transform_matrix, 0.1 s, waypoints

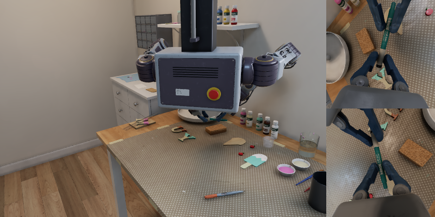R 335 -38 146, 0 60 -80, 100 0 -1, 10. L 332 35 142, 37 -47 -80, -91 -1 -42, 12. Base. Camera -910 -181 694, 88 32 -36, 32 -94 -5
right matrix: 0.003 1.000 -0.005 0.335 0.801 0.000 0.599 -0.038 0.599 -0.006 -0.801 0.146; gripper: 0.010
left matrix: -0.189 -0.908 0.373 0.332 -0.885 -0.007 -0.465 0.035 0.425 -0.418 -0.803 0.142; gripper: 0.012
base: 0.000 0.000 0.000

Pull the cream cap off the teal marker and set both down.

right matrix: 0.004 1.000 -0.004 0.335 0.801 -0.001 0.598 -0.038 0.598 -0.006 -0.801 0.146; gripper: 0.000
left matrix: -0.196 -0.908 0.370 0.330 -0.883 0.000 -0.469 0.056 0.426 -0.418 -0.802 0.142; gripper: 0.000
base: 0.001 0.000 0.001
